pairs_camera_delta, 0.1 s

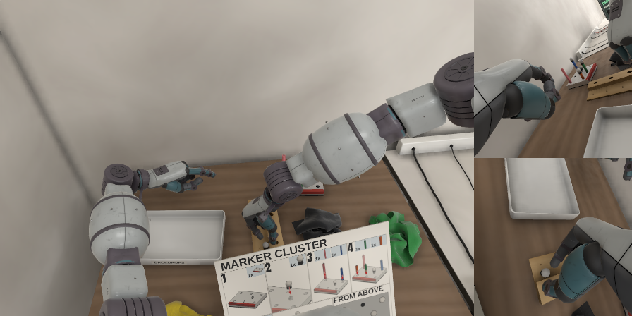R 88 239 1028, 30 83 47, -70 -14 70, 14, tips 21 34 153, 23 82 155, 9 54 93. L -146 99 1122, 47 45 76, -70 71 2, 0, tips 44 -96 117, 40 -136 150, 8 -50 80. Base. Camera 931, -6 -74 -66

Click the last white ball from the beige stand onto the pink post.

R: position x=+0 y=+2 z=+3 grip=-1 thumb thumb_x=+0 thumb_y=+0 thumb_z=+0 index index_x=+0 index_y=+0 index_z=+1 middle middle_x=+0 middle_y=+0 middle_z=+0 | L: position x=+0 y=+1 z=+0 thumb thumb_x=+0 thumb_y=+0 thumb_z=+0 index index_x=+0 index_y=+0 index_z=+0 middle middle_x=+0 middle_y=+0 middle_z=+0 | base forward=+0 left=+0 turn_left=+0.0
